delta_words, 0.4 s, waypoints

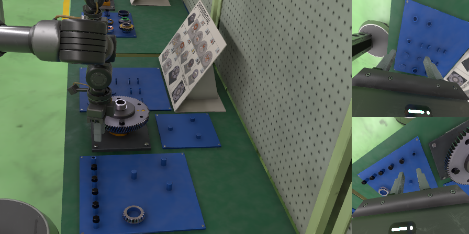R -156 851 1168, 0 100 0, 11 0 99, 32. L -253 826 1701, 0 100 0, 98 0 21, 75. Base. Camera 987, 5 55 83, 100 -9 0

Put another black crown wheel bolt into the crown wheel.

R left 10 down 40 near 25 ccw 35 L right 0
